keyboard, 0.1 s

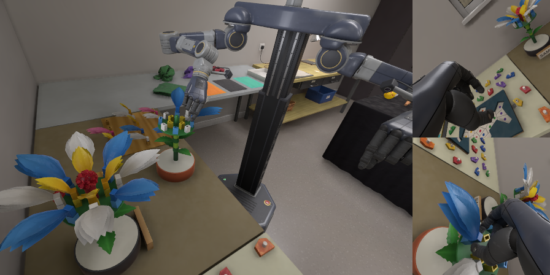R -18 361 659, -27 96 -3, 6 -2 -100, 9, tips 15 30 124, 15 64 125, 7 44 66, -10 41 59, -22 40 54. L 376 260 324, -30 94 -17, 82 35 46, 19, tips 15 -23 125, 15 -71 126, 7 -44 75, -10 -40 66, -21 -39 59. Base. Camera 625, 5 57 82, 100 -9 0

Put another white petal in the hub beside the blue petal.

R> a2 r5 thumb 0 -1 0 middle 0 -2 2 ring 0 -1 3 little 1 -1 2 L> x1
